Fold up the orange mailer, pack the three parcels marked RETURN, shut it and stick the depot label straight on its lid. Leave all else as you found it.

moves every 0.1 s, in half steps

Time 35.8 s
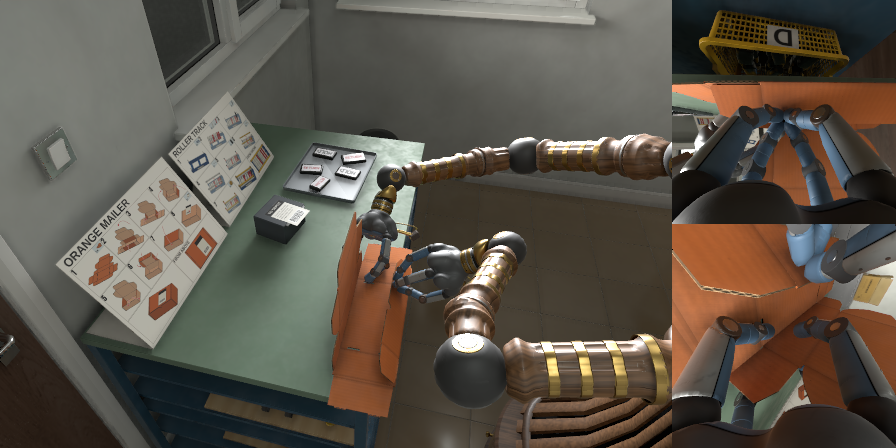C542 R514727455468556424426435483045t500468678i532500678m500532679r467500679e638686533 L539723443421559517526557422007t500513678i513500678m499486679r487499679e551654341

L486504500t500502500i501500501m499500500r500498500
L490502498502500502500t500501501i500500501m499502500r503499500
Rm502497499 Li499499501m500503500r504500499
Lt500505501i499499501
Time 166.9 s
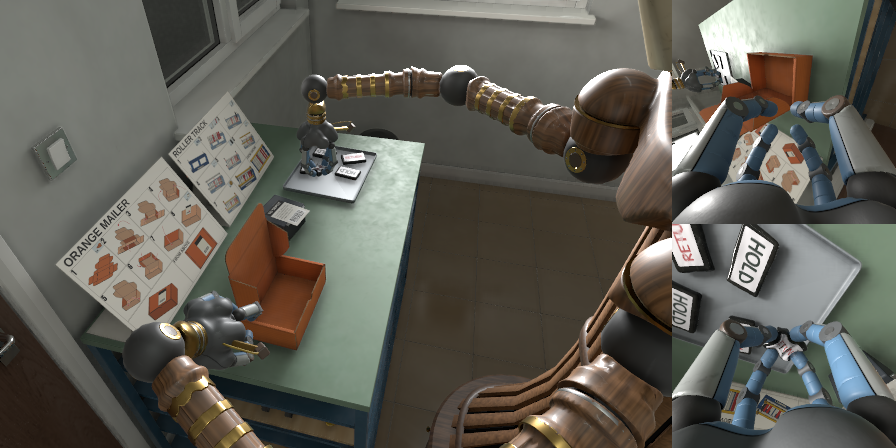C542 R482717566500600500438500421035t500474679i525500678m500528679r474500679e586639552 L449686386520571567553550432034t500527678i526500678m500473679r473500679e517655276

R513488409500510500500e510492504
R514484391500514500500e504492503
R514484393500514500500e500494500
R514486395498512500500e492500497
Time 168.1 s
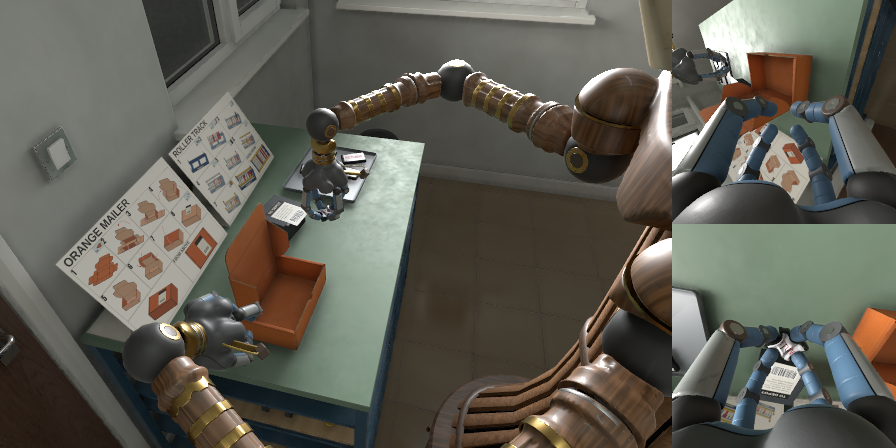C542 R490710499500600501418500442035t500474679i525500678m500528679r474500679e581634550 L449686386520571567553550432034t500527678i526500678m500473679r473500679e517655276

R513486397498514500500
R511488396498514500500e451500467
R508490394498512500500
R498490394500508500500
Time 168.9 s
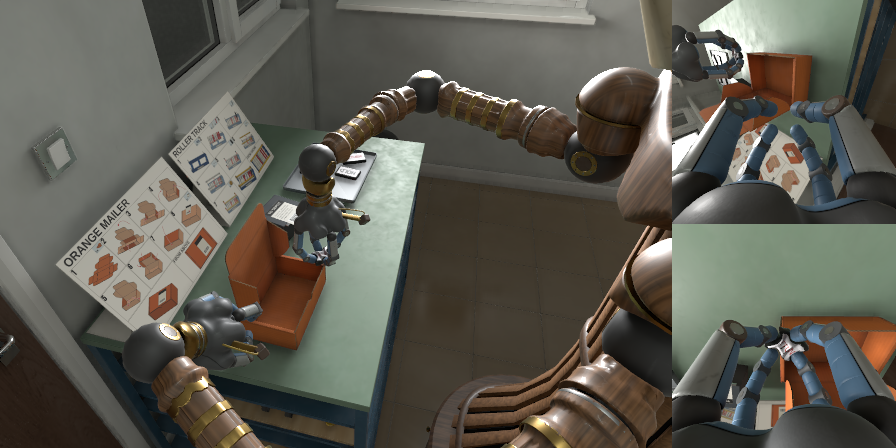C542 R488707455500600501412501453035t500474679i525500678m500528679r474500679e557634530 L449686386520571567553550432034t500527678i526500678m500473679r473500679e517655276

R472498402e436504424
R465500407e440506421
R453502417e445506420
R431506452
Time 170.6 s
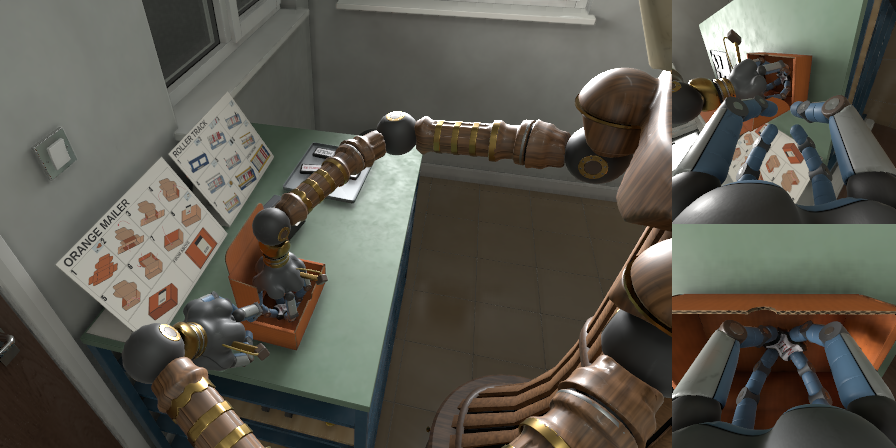C542 R464731431500600500412500452035t500474679i525500678m500528679r474500679e539647502 L449686385520571568553550432034t500527678i526500678m500473679r473500679e517655276

R503498505
hold
hold
hold
Rt500501499i499500499m500497498r502500498
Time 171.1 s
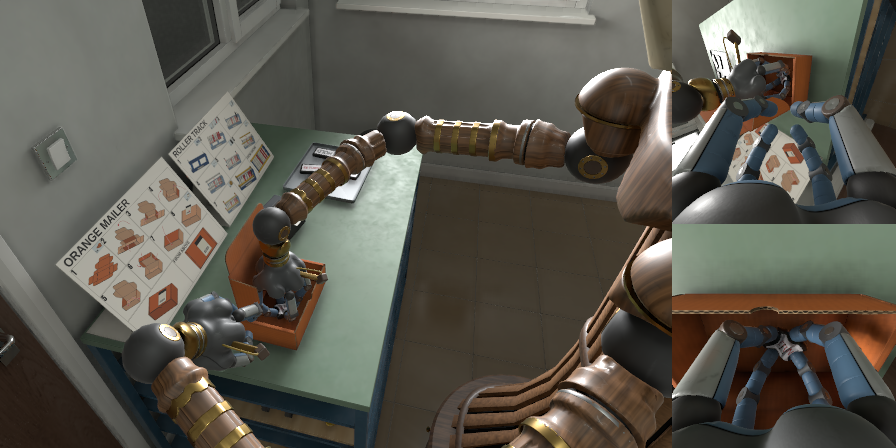C542 R464731431500600500412500453035t500474679i525500678m500528679r474500679e539647503 L449686385520571568553550432034t500527678i526500678m500473679r473500679e517655276

Rt500491500i510500500m500507500r491500500
Rt500480500i521500501m500518500r479500500
Rt500479500i523500501m500521500r477501501
Rt500483500m500518500
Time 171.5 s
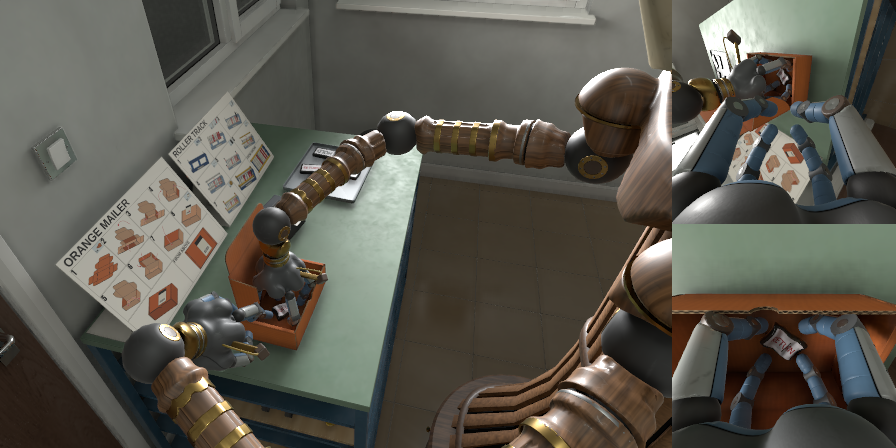C542 R464731431500600500412500453073t500453679i545500679m500546679r455500679e539647503 L449686385520571568553550432034t500527678i526500678m500473679r473500679e517655276

Rt500492500i509500500m500509500r491500500
hold
hold
R504472501m500499500
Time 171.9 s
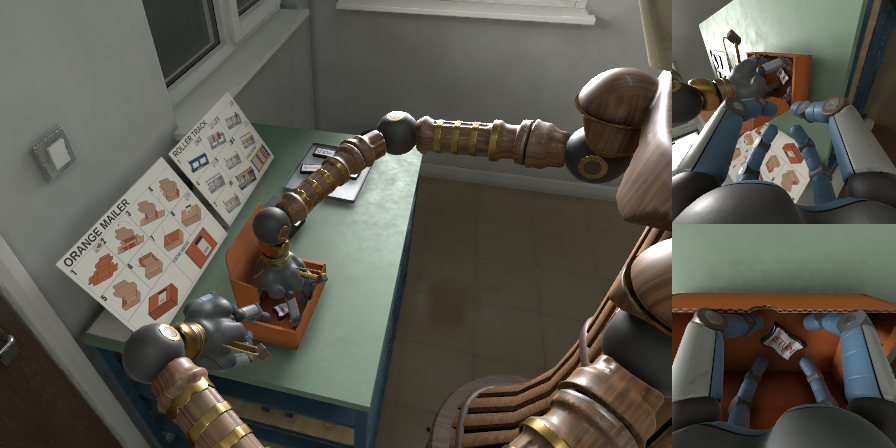C542 R464731431500600500412500452084t500448679i550500679m500551679r449500679e539647503 L449686385520571568553550432034t500527678i526500678m500473679r473500679e517655276

R504428501
R512402500t500501500e499452508
R527400498e504448515
R551422498e510462524
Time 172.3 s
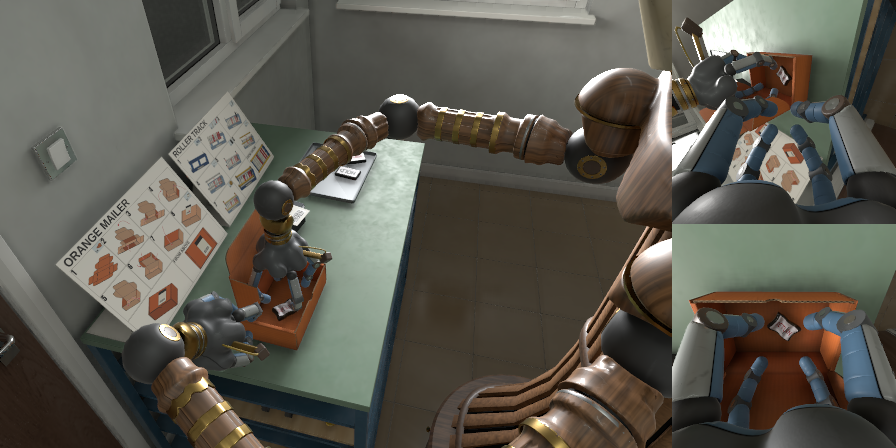C542 R468711430500600500412500452082t500449679i551500679m500551679r449500679e539637506 L449686385520571568553550432034t500527678i526500678m500473679r473500679e517655276

R583456504e522482540
R587480527e535496557
R568492566e547500571 L504498503500500500500e497506508
R549498593e554502576 Le495508507
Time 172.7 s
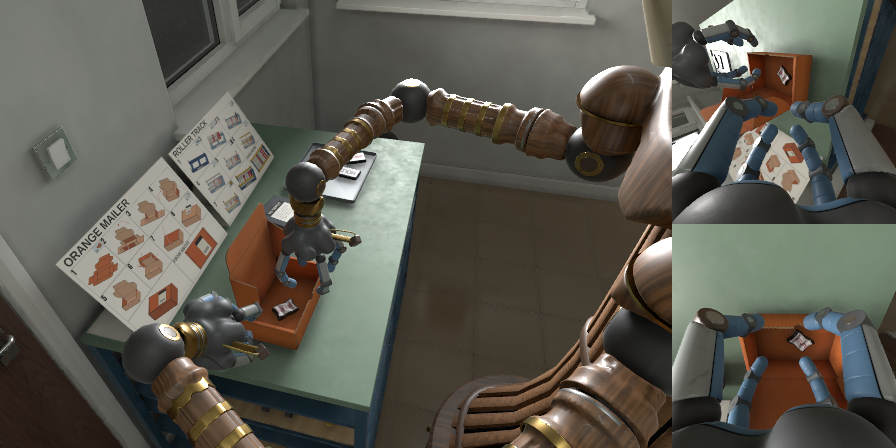C542 R484707440499600500412499452082t500449679i551500679m500550679r449500679e548633519 L449686385520571568553550432034t500527678i526500678m500473679r473500679e517655276

R539502604e559508573
R533498607e560502567
R533500607e562502563
R531500607t500495500i506500500m500506500r495500500e565504560
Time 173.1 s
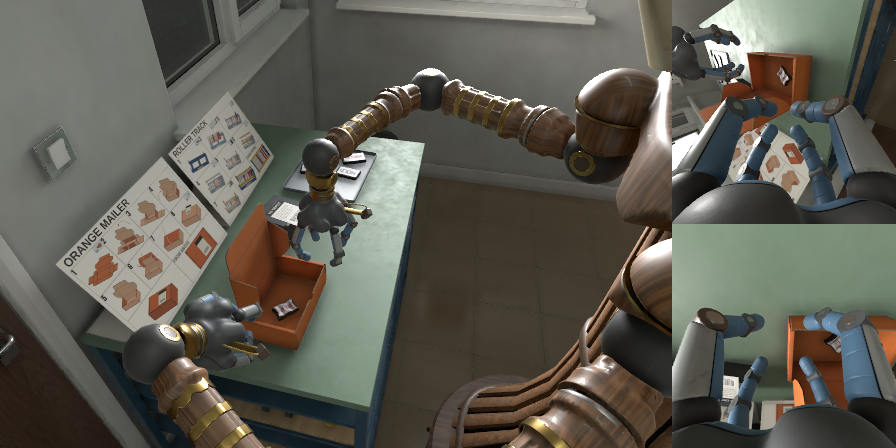C542 R490707463500600500412500452082t500449679i551500679m500551679r449500679e562634536 L449686386520571568553550432034t500527678i526500678m500473679r473500679e517655276

R529500606t500493500i507500500m500507500r493500500e564504553
R527502606e561502547
R520502607500502500500e562502543
R519502607e560502539
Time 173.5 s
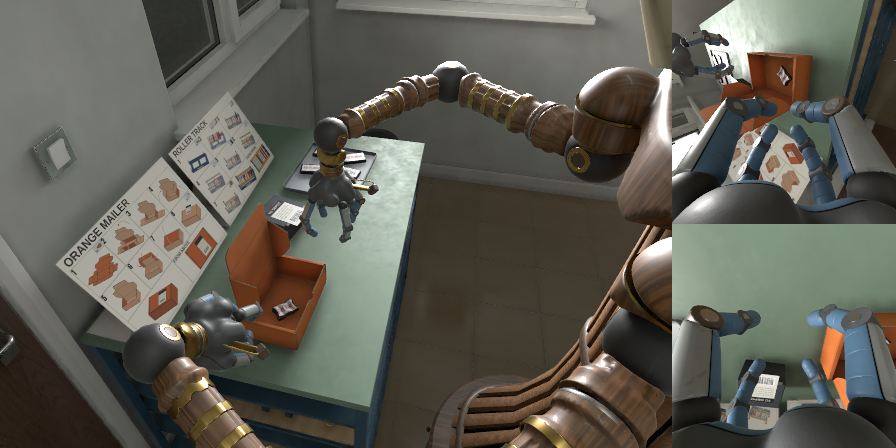C542 R495707486500600499412499453095t500442679i557500679m500557679r442500679e578634548 L449685386520571568553550432034t500527678i526500678m500473679r473500679e517655276

R519502607502502500500e557498534
R517504606502502498500e554502529
R514500608e549500524
R516500608500502500500e549498522
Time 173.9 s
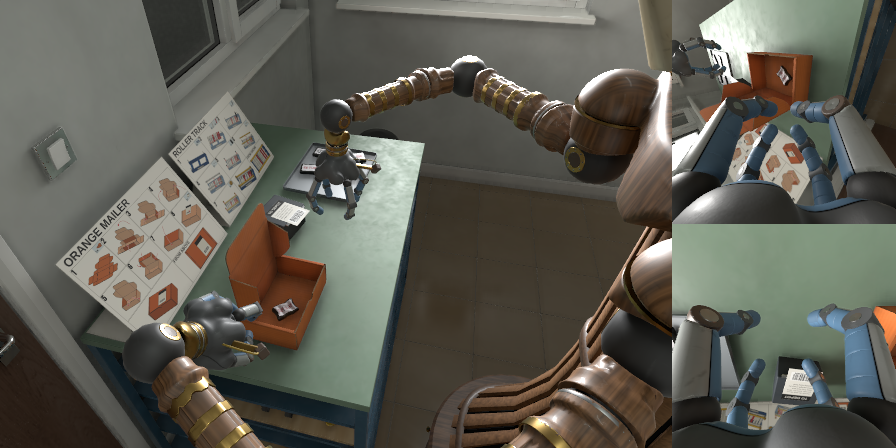C542 R499708510500600500411500454096t500442679i557500679m500557679r442500679e592634555 L449686386520571568553550432034t500527678i526500678m500473679r473500679e517655276

R517502606
R517502606502502500500
R517504606502504500500e533504512
R517502606e534496512
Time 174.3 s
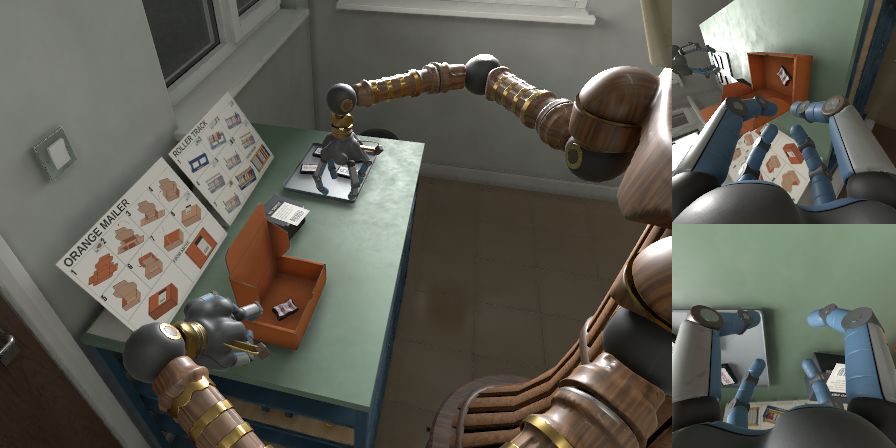C542 R502709534500600499410500456096t500442679i557500679m500557679r442500679e603635559 L449685386520571568553550432034t500527678i526500678m500473679r473500679e517655276

R517502604e525502508
R517502604502502500500e521506508
R515498606e517498505 Le497498506
R517502604502502500500e511504504
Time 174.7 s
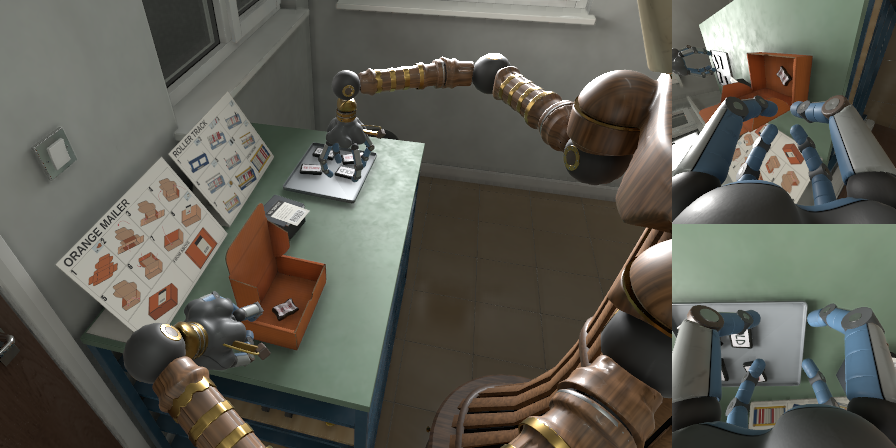C542 R505710555500600499410500456096t500442679i557500679m500557679r442500679e610635562 L449686386520571568553550432034t500527678i526500678m500473679r473500679e517656276

R517498606502502500500e506500501 Le497496506
R517504604e498506500
R517498606502502500500e492496499
R517504604e490506496
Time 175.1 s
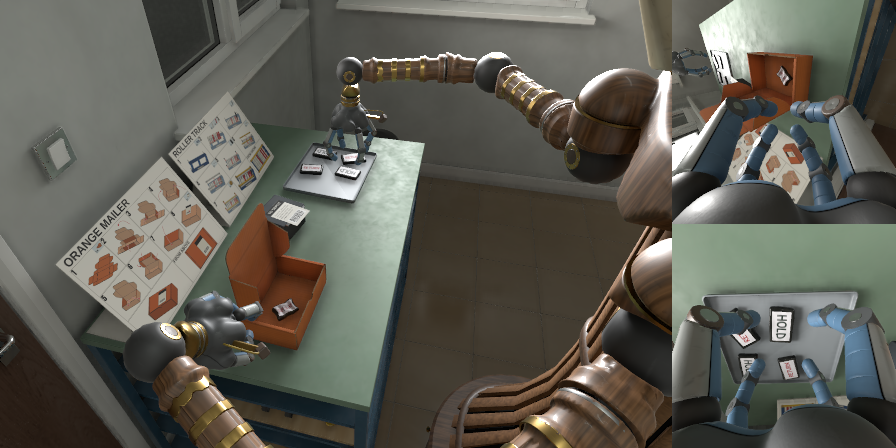C542 R509710582500600499410500457096t500442679i557500679m500557679r442500679e612635562 L449686386520571568553550432034t500527678i526500678m500473679r473500679e517655276

R515500604502502500500e481504495
R514510596e477508492
R514530584504502501500e473522491
R509532556e475518492
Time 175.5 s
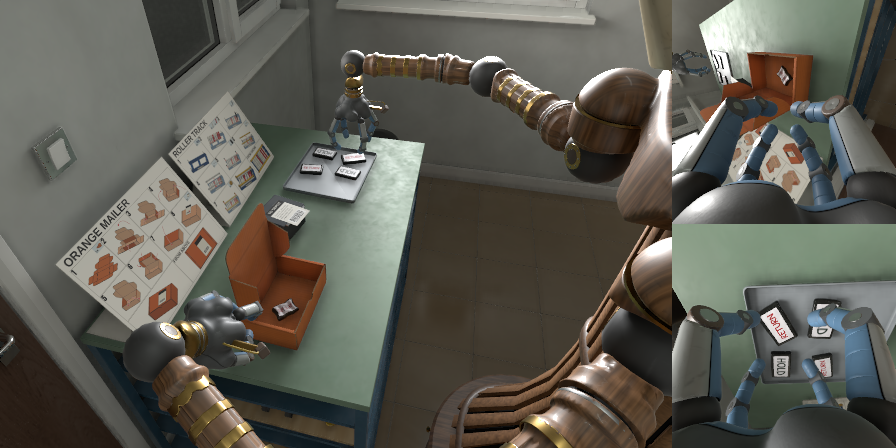C542 R512715602500600499409500458096t500442679i557500679m500557679r442500679e609637561 L449685386520571568553550432034t500527678i526500678m500473679r473500679e517655276

R504516523
hold
hold
hold
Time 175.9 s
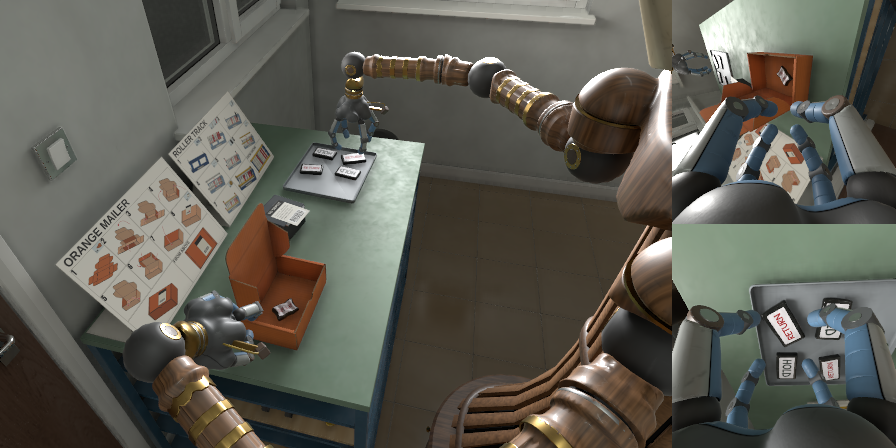C542 R512716604500600500409500459096t500442679i557500679m500557679r442500679e608638561 L449686386520571568553550432034t500527678i526500678m500473679r473500679e517655276

R502498498
hold
R501498494
hold
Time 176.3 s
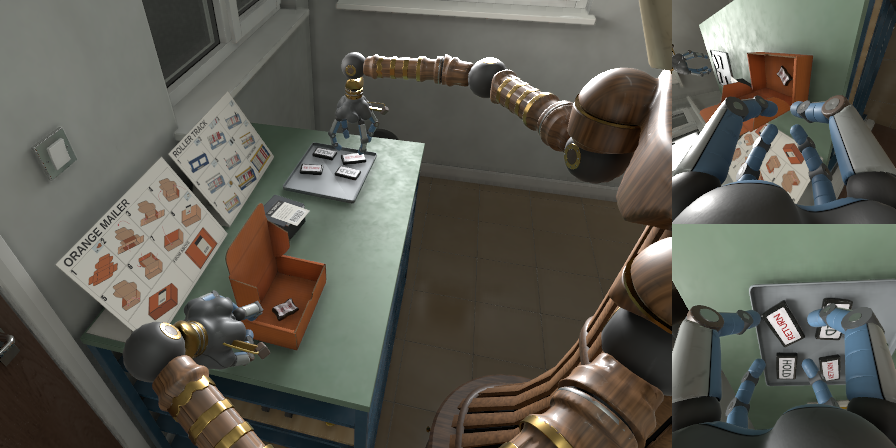C542 R512716604500600500409500459096t500442679i557500679m500557679r442500679e608638561 L449686386520571568553550432034t500527678i526500678m500473679r473500679e517655276

hold
hold
R501530494t500498500i502500500m500502500r498500500
R501562492
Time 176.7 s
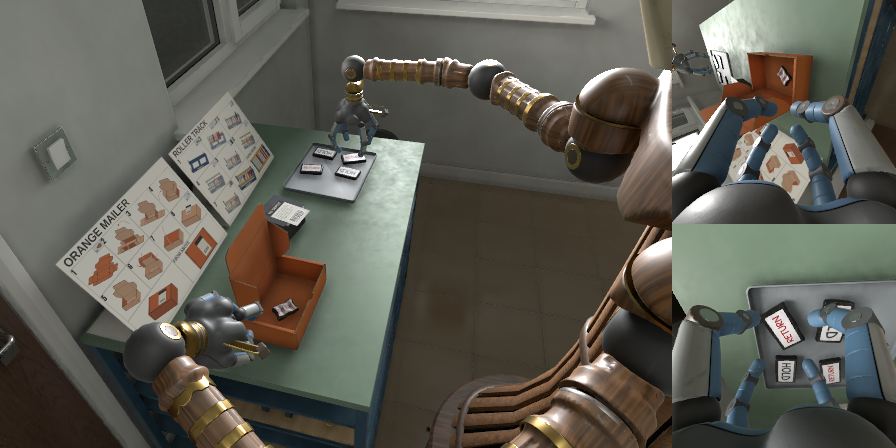C542 R512721603500600500409500459097t500441679i558500679m500558679r441500679e608639561 L449686386520571568553550432034t500527678i526500678m500473679r473500679e517655276

R503560494
R502536498
R503522496
R503516496
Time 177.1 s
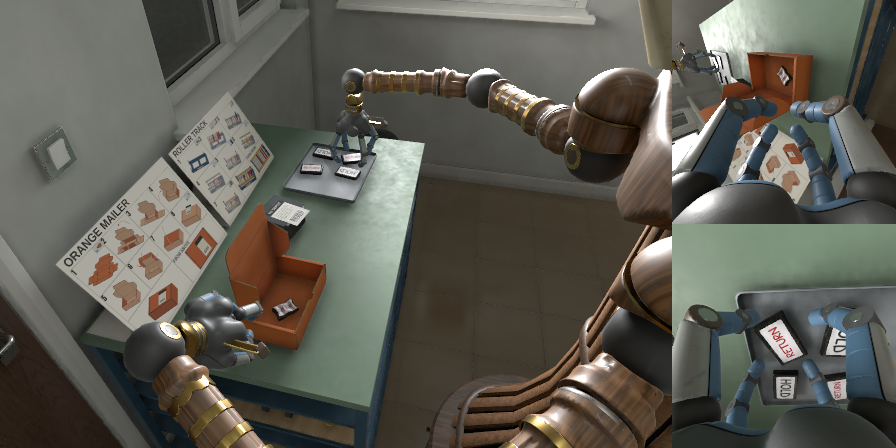C542 R512730603500600500409500459099t500441679i559500679m500559679r440500679e607645560 L449686386520571568553550432034t500527678i526500678m500473679r473500679e517655276

R500512498e485502495
R500510498
hold
hold
R502498498t500506500i494500500m501494500r506500500
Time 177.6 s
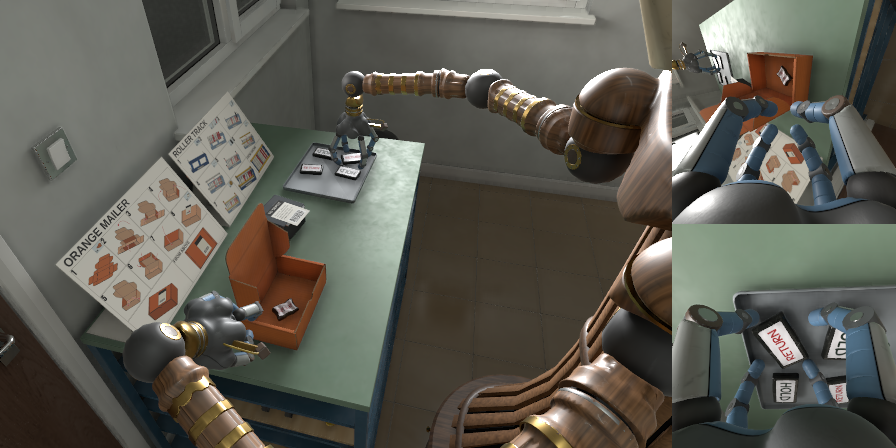C542 R512731603500600500409500459099t500440679i559500679m500559679r440500679e607646560 L449686386520571568553550432034t500527678i526500678m500473679r473500679e517655276

R502496498t500512500i489500500m500489500r511500500
Rt500512500i488500500m500488500r512500500
Rt500513500i488500500m500488500r512500500
Rt500513500i488500500m500488500r512500500
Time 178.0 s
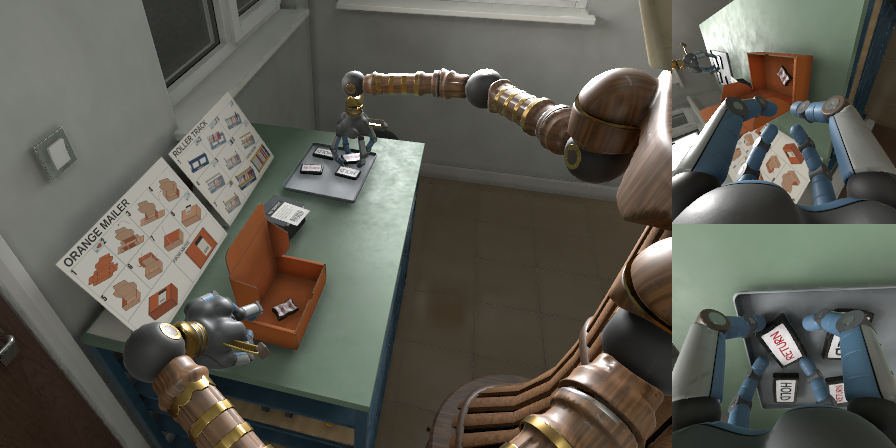C542 R512731603500600500409500459077t500453679i547500679m500549679r452500679e607645560 L449686386520571568553550432034t500527678i526500678m500473679r473500679e517655276

Rt500513500i488500500m500487500r512500500
Rt500514499i488500500m500486499r512500500
Rt500502499i487500500m500484499r512500500
Ri488500500m500498499r513500500
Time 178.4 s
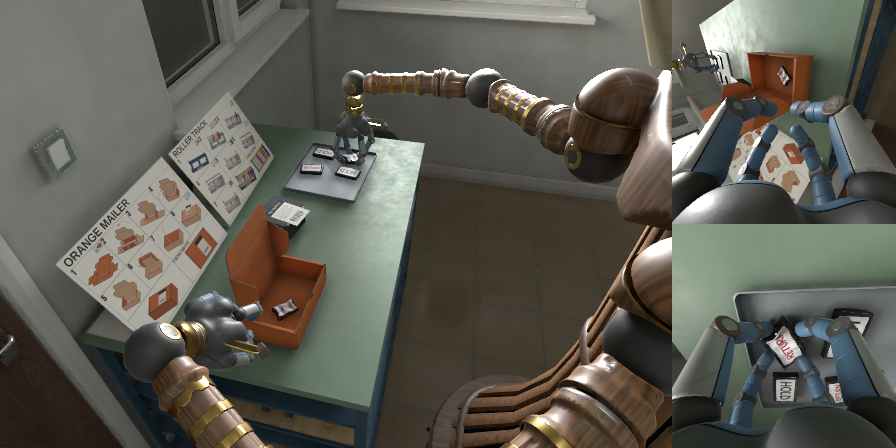C542 R512731603500600500409500459058t500464680i536500679m500541680r464500679e607645560 L449686386520571568553550432034t500527678i526500678m500473679r473500679e517655276

R503500496t500507498i496500498m500492497r505500498
Rt500511498i497501497m500492496r504500497
hold
Ri497500498m500492497
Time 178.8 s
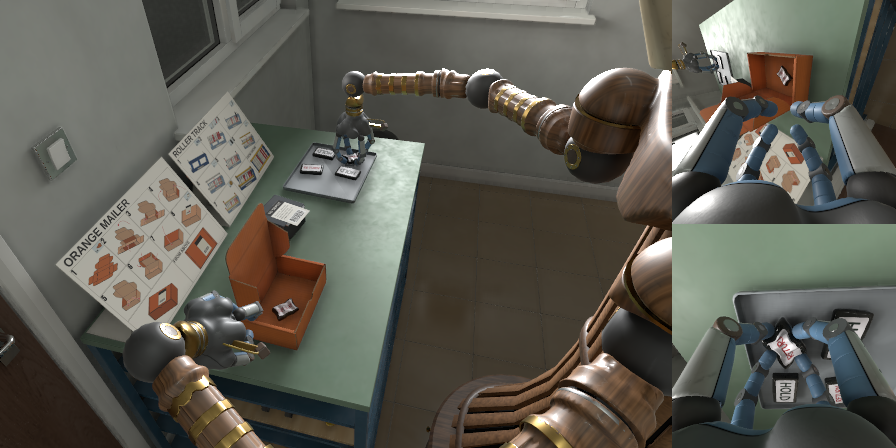C542 R512731603500600500409500459051t500467679i531500678m500538679r470500678e607646560 L449686386520571568553550432034t500527678i526500678m500473679r473500679e517655276

Rt500505498m500492498
hold
hold
hold
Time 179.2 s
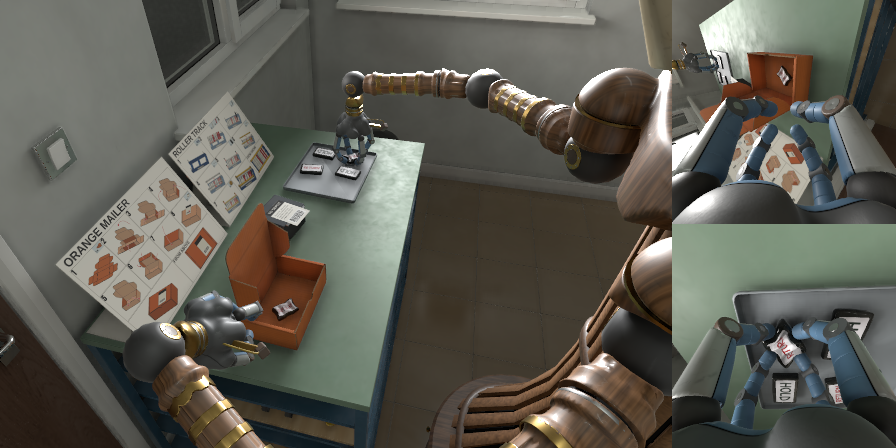C542 R512731603500600500409500459048t500469679i530499678m501536679r470500678e607646560 L449686386520571568553550432034t500527678i526500678m500473679r473500679e517655276

Rm499494498
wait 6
Rr502500499
hold
hold
hold
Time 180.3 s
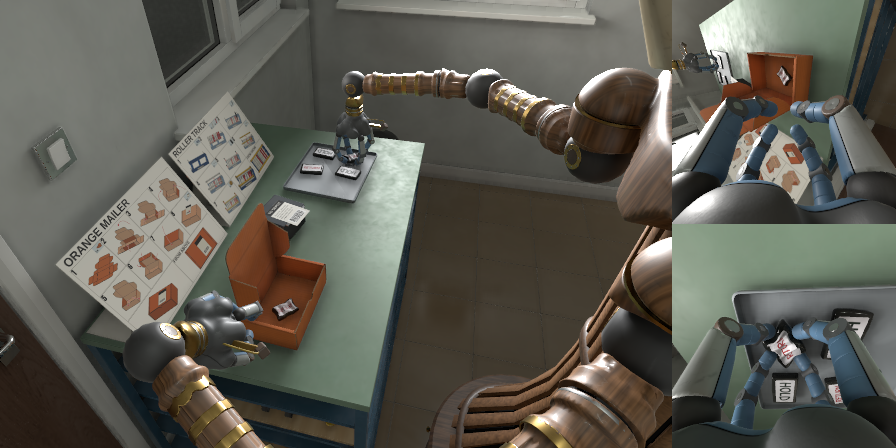C542 R512731603500600500409500459047t500469679i530500678m501535679r470500678e607646560 L449686386520571568553550432034t500527678i526500678m500473679r473500679e517655276

hold
hold
hold
R500494498
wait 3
R503496496
hold
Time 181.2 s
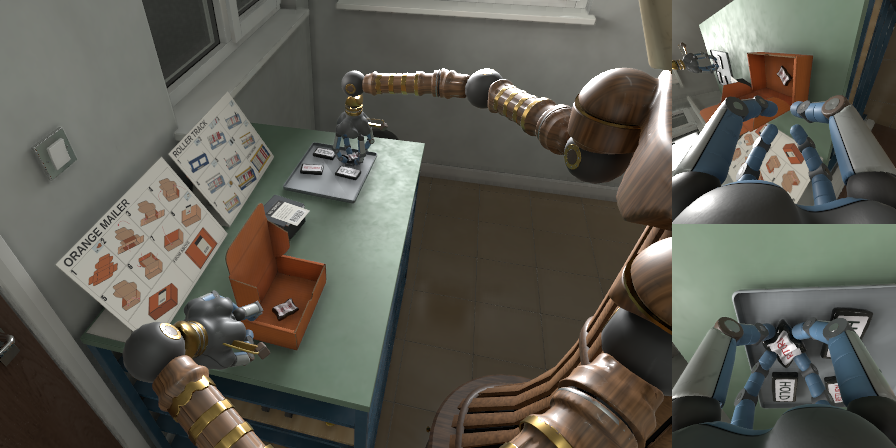C542 R512731603500600500409500459047t500469679i530500678m501535679r470500678e607645560 L449686386520571568553550432034t500527678i526500678m500473679r473500679e517655276

hold
hold
R500490498
R500482498
R502468498
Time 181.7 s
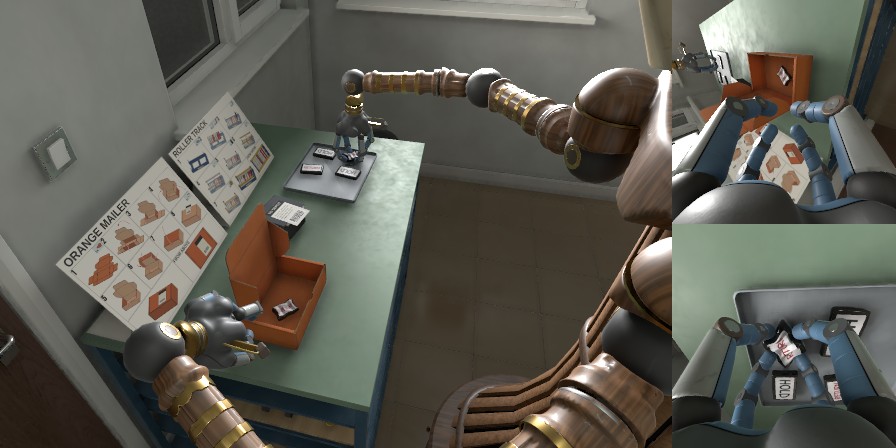C542 R512729603500600500409500459047t500469679i530500678m501535679r470500678e607645560 L449686386520571568553550432034t500527678i526500678m500473679r473500679e517655276

R502456498
R502444500
R502444502
R500462500
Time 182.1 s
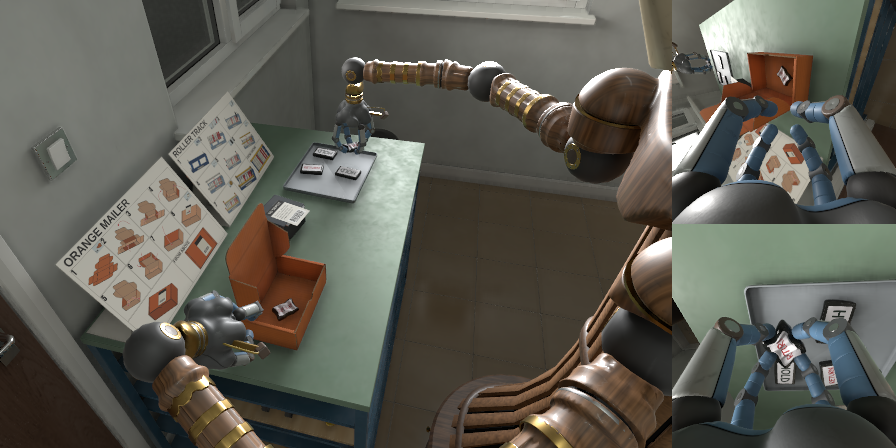C542 R512719604500600500409500459047t500469679i530500678m501535679r470500678e608640561 L449686386520571568553550432034t500527678i526500678m500473679r473500679e517655276

R502486498
hold
hold
R494494452e502494500
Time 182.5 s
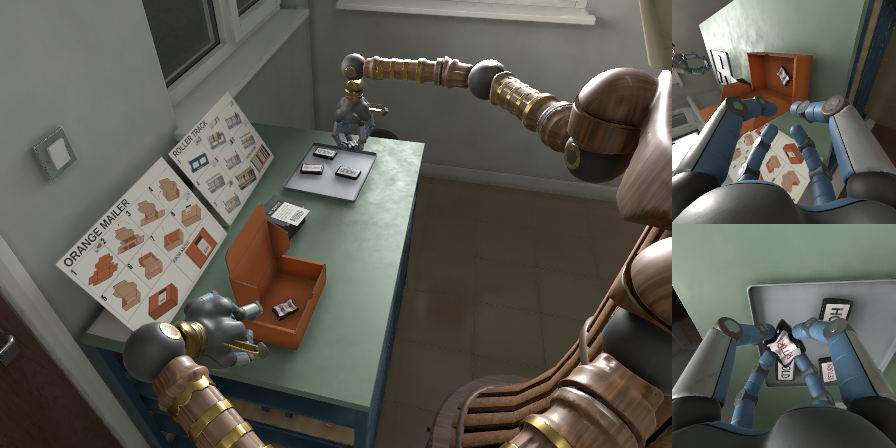C542 R512717604500600500409500459047t500469679i530500678m501535679r470500678e608639561 L449686386520571568553550432034t500527678i526500678m500473679r473500679e517655276

R488490405e511490504
R488486389500498500500e510494504
R488486389e504500501
R486488390e492498499
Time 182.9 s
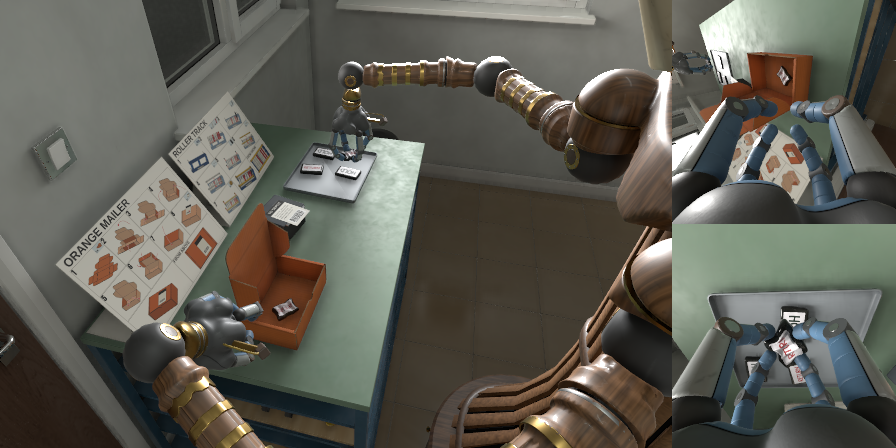C542 R509715582500600501409500458047t500469679i530500678m501535679r470500678e612637562 L449686386520571568553550432034t500527678i526500678m500473679r473500679e517655276

R486488392498498500500e489500496
R488488390e485504495
R488488390498498500500e479498494
R488492390e469498493
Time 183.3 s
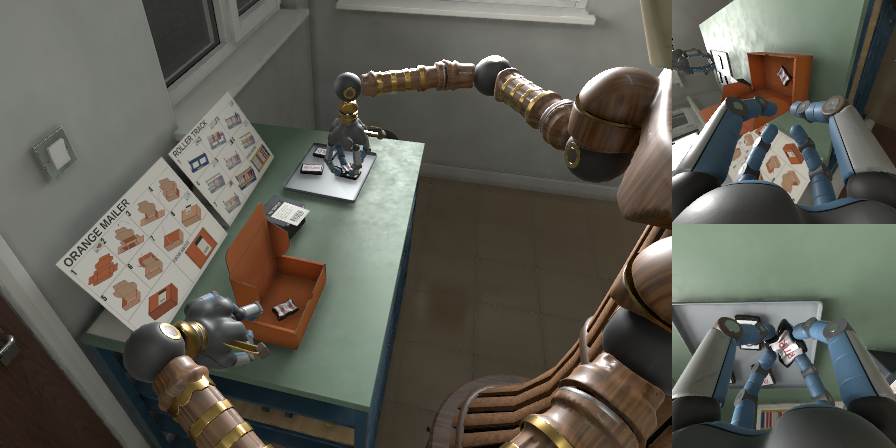C542 R506714558500600501410500457047t500469679i530500678m501535679r470500678e611637562 L449686386520571568553550432034t500527678i526500678m500473679r473500679e517655276

R484488390498498500500e463500490
R486488390e462504487
R488488392498498500500e458500487
R488492392e452502484
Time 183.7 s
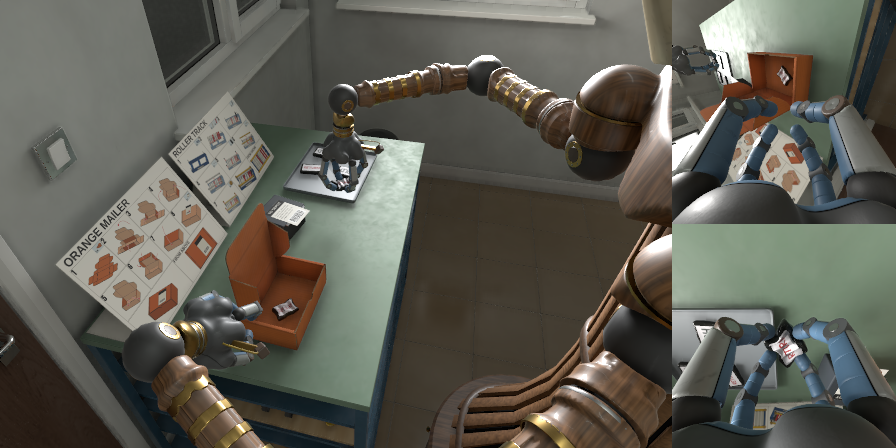C542 R502712534500600501410500456047t500469679i530500678m501535679r470500678e604636560 L449686386520571568553550432034t500527678i526500678m500473679r473500679e517655276

R486490392e446502481
R486488392500498500500e445500479
R488492390e443504476
R488488392498498500500e442500474
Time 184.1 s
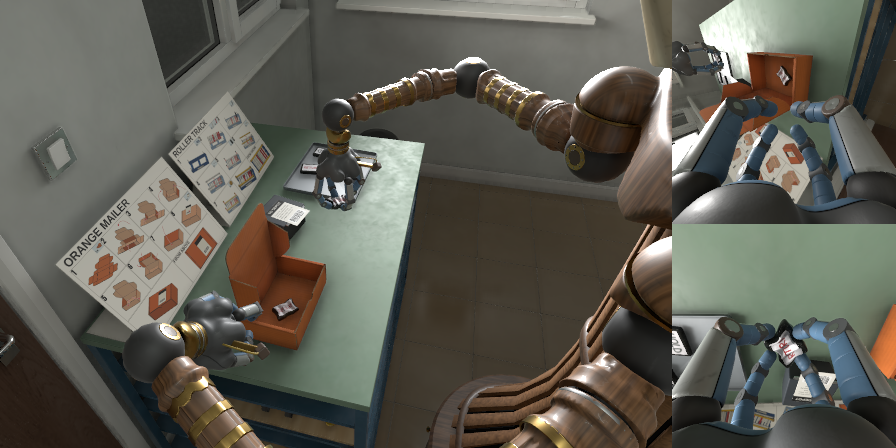C542 R499710514500600501411501455047t500469679i530500678m501535679r470500678e593635556 L449686386520571568553550432034t500527678i526500678m500473679r473500679e517655276

R488488392498498500500e436500469
R488490392e433500464
R488490392498498500500e435502463
R485490394e430500456
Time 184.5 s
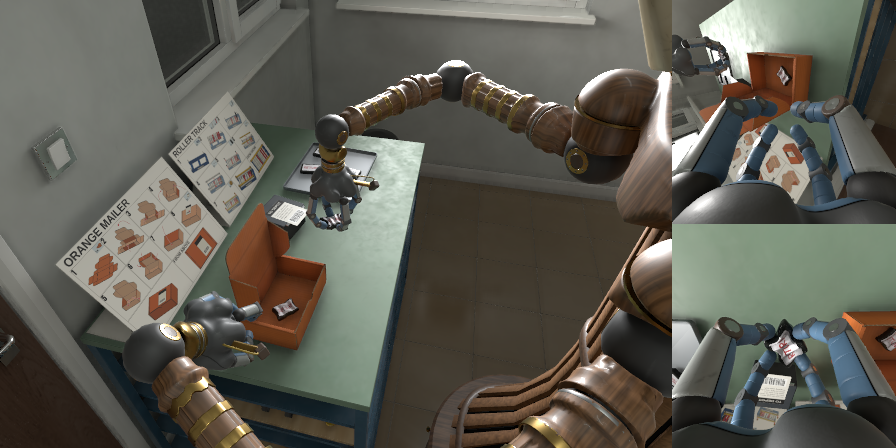C542 R496708487501600500411501454047t500469679i530500678m501535679r470500678e580635549 L449686386520571568553550432034t500527678i526500678m500473679r473500679e517655276

R483490394500498502500e433500454
R481494393500498502500e430502448
R477496395e429506441
R475496396e428506435
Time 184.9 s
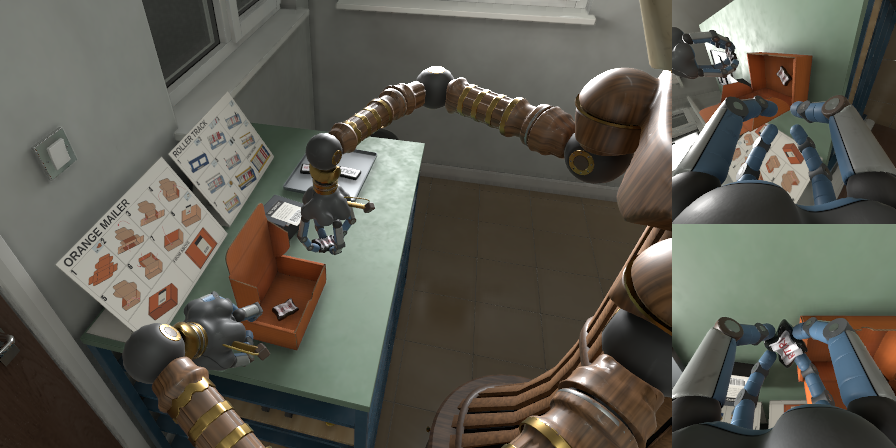C542 R491707463500600501412501453047t500469679i530500678m501535679r470500678e564634537 L449686386520571568553550432034t500527678i526500678m500473679r473500679e517655276

R473498398e430502431
R471500398e430506423
R463498405e438504425
R443504431e442508423
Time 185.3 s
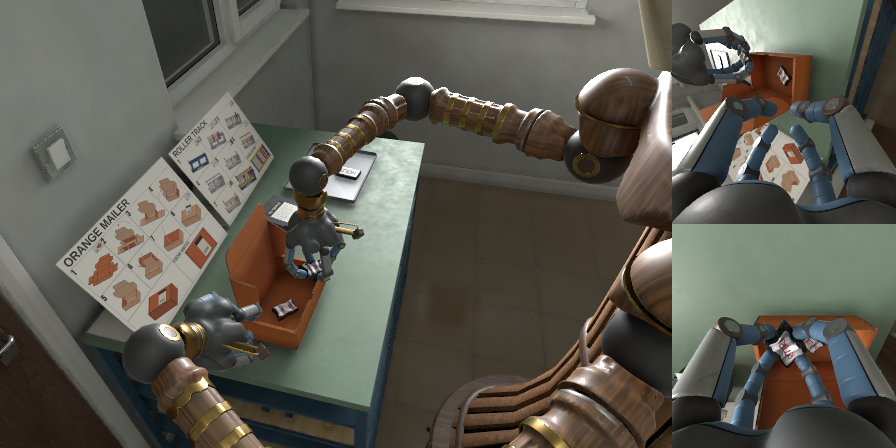C542 R483707441501600501412501453047t500469679i530500678m501535679r470500678e549634521 L449686385520571568553550432034t500527678i526500678m500473679r473500679e517655276

R423514463e453512431
R423536489e467526446
R434556505e478532460
R466572510e491542478
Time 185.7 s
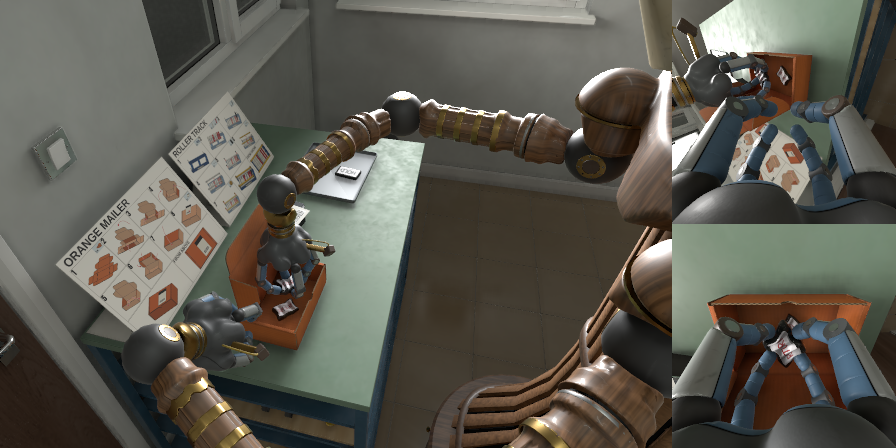C542 R467714435501600500412501453046t500469679i530500678m501535679r470500678e541638509 L449686385520571568553550432034t500527678i526500678m500473679r473500679e517655276

R490570509e498542489
R503556507e499534494
R503538505e501526496
R502518502e501516496
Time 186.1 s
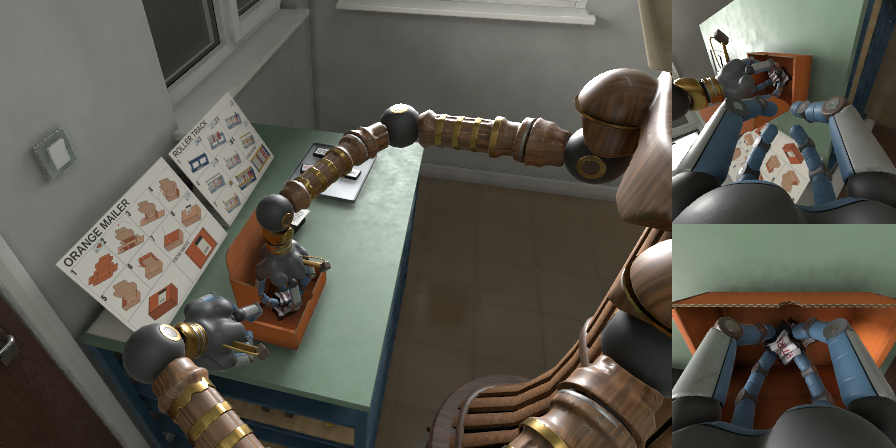C542 R465727436500600500412501453046t500469679i530500678m501535679r470500678e541645508 L449686386520571568553550432034t500527678i526500678m500473679r473500679e517655275

Re499506496
hold
R504498503
hold
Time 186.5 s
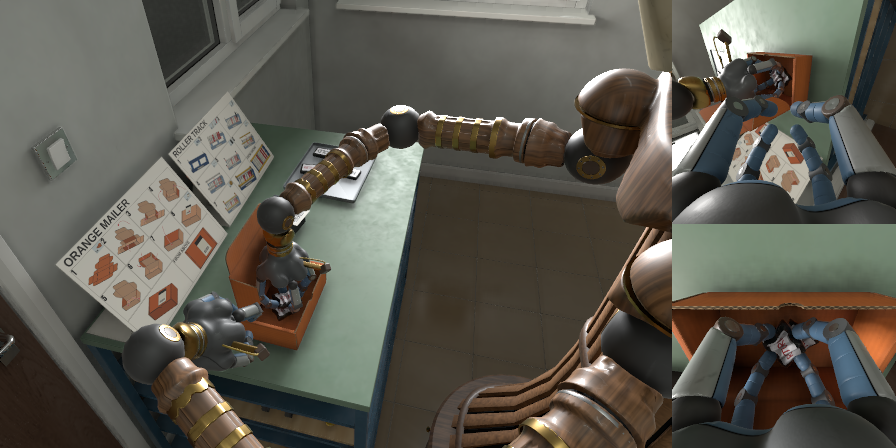C542 R465728436500600500412500453046t500469679i530500678m501535679r470500678e541645508 L449686385520571568553550432034t500527678i526500678m500473679r473500679e517655276

hold
R504500503
R503500505
hold
hold
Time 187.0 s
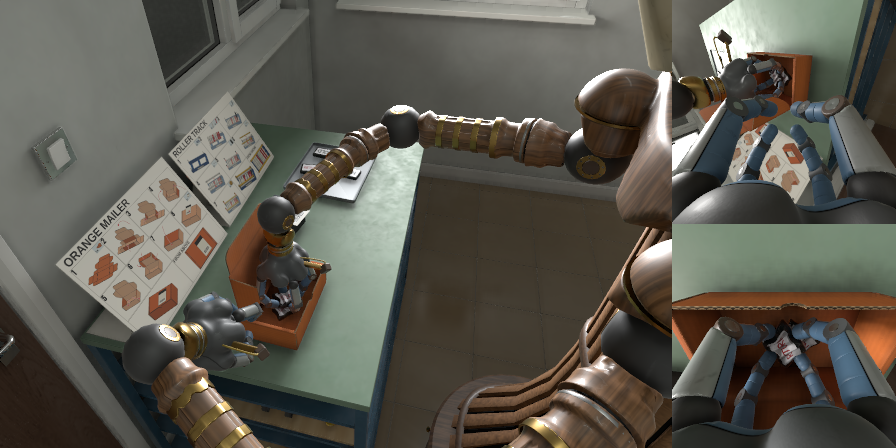C542 R465728437500600500412500453046t500469679i530500678m501535679r470500678e541645508 L449686385520571568553550432034t500527678i526500678m500473679r473500679e517655276

hold
R502498502t500502499i498500499m499496498r501500499
Rt500494500i507500500m499504499r492500500
Rt500482500i519500501m499515500r481500501
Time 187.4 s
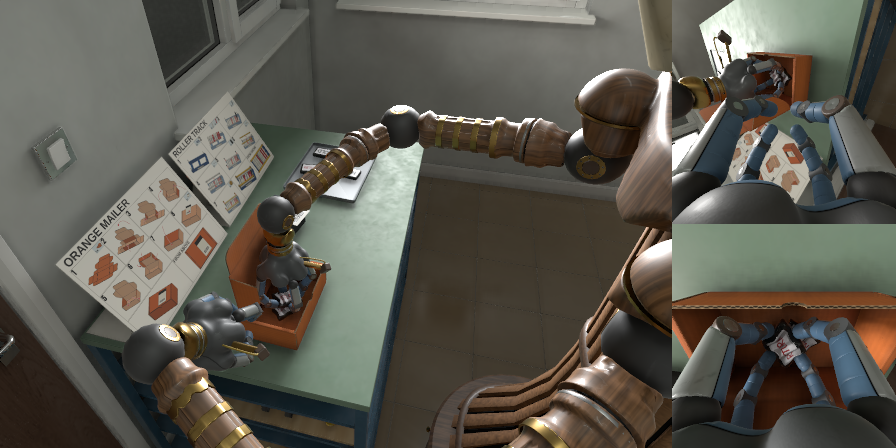C542 R465728437500600500412500453054t500464679i533500678m500538679r467500677e541645508 L449686385520571568553550432034t500527678i526500678m500473679r473500679e517655276

Rt500478500i523500501m499519500r477500501
Rt500482499m500517500
Rt500491499
Rt500498500m500507500
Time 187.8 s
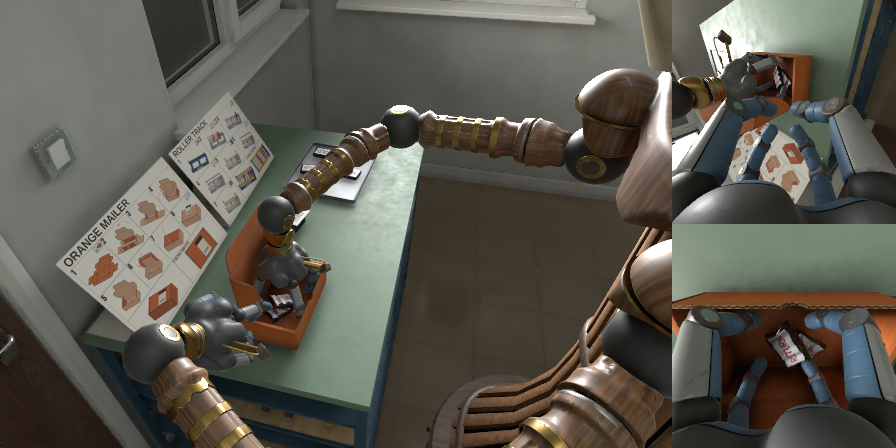C542 R465728437500600500412500453091t500444678i553500679m500555678r447500679e541645508 L449686385520571568553550432034t500527678i526500678m500473679r473500679e517655276

hold
R504482501
R504438501
R512408500m500498500e501454508
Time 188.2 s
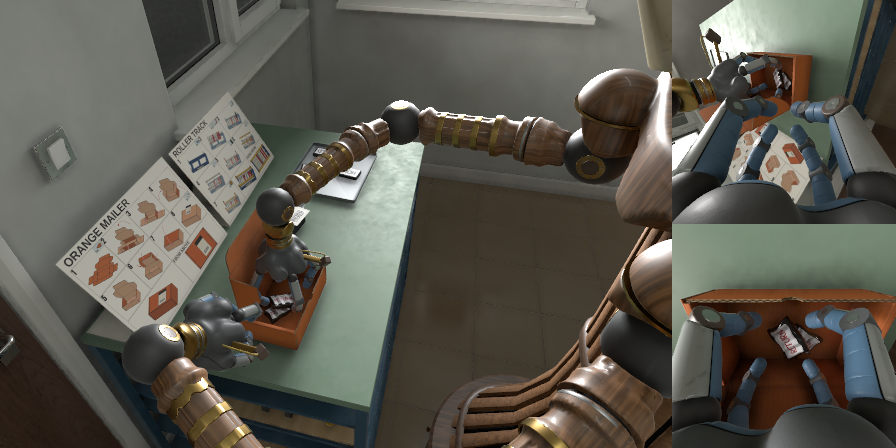C542 R466719437500600500412500453094t500445679i554500679m500558678r446500679e541643509 L449686386520571568553550432034t500527678i526500678m500473679r473500679e517655276

R537412496m500497500e507454517
R563432498e515466529
R583460512e530484548
R585482535e539496557
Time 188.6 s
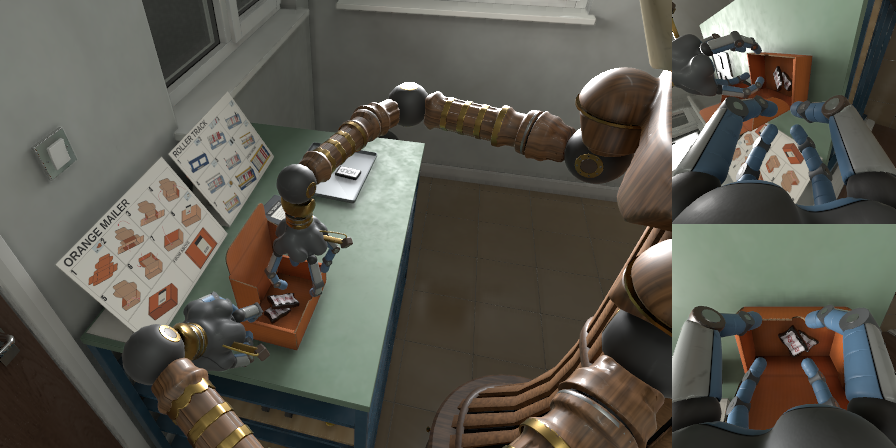C542 R480707438499600500412499453091t500445679i554500679m500555678r446500679e546634517 L449686385520571568553550432034t500527678i526500678m500473679r473500679e517655276

R565494570e551504568
R545498595e557508569
R535498605e562500567
R533504605t500495500i505500500m500504500r495500500e564504564
